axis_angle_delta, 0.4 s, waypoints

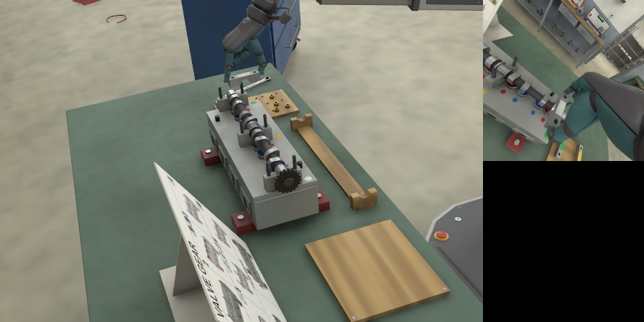R 814 -151 198, 0 -1 -100, 100 2 0, 45, tips 15 2 122, 16 92 122, 7 32 69, -8 28 65, -17 31 57. Base. Camera 1156 1193 850, -19 -82 -55, -95 29 -12

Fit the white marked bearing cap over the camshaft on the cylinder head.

position: 1.4 15.0 0.0; rotation: 0.71 -0.12 -0.70 0.7; gripper: 3.0; thumb: 0.1 1.9 -0.1; index: 0.0 -1.6 0.2; middle: 0.0 0.0 0.1; ring: 0.0 0.0 -0.1; little: 0.1 0.0 0.1
base: 0.0 0.0 0.0
